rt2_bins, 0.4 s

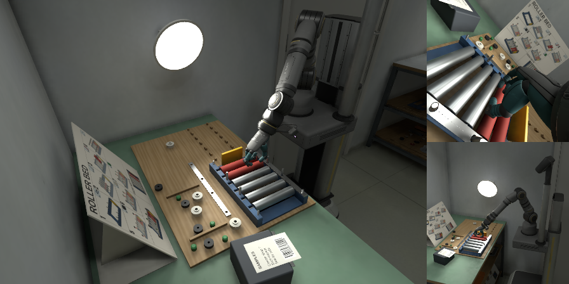R 463 238 84, -2 3 -100, 100 3 -1, 16, tips 14 19 91, 14 59 91, 6 36 62. Base. Camera 902 799 647, -37 -74 -55, -88 47 -4

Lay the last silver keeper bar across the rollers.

0 196 105 132 125 127 124 202 128 128 128 128 128 128 128 128 128 128 128 128
